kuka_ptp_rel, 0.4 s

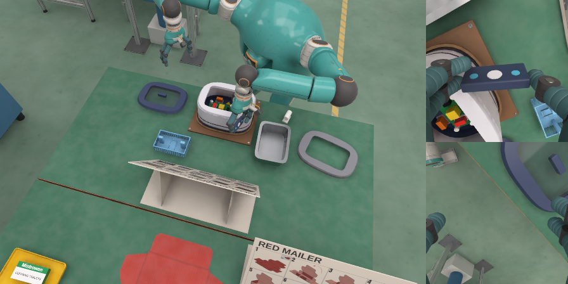R joints 113 83 -53 119 -69 105 -102, 424 -232 175, 0 0 -100, 98 -19 0, 109, tips 0 -63 145, 12 62 146, -12 62 147. L joints 139 74 -90 108 -72 89 64, 498 192 161, 9 4 -100, 100 2 9, 61, tips 0 40 146, 12 -34 147, -12 -42 147. Torso joints 353. Base. Camera 1036 571 1100, -37 -36 -86, -69 72 0

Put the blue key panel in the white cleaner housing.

R: PTP_REL {A1 0.20, A2 -0.22, A3 -0.01, A4 0.11, A5 0.05, A6 0.10, A7 0.36}
R: GRIP(108.5)
L: PTP_REL {A1 0.00, A2 0.34, A3 0.03, A4 0.27, A5 0.00, A6 -0.04, A7 -0.05}
L: GRIP(43.0)
L: SET_thumb({thumb_x 0.0, thumb_y -6.0, thumb_z -1.4})
L: SET_index({index_x 0.0, index_y 4.7, index_z -1.2})
L: SET_middle({middle_x 0.0, middle_y 5.3, middle_z -1.8})
SET_base({forward -3.6, left 10.7, turn_left -1.53})
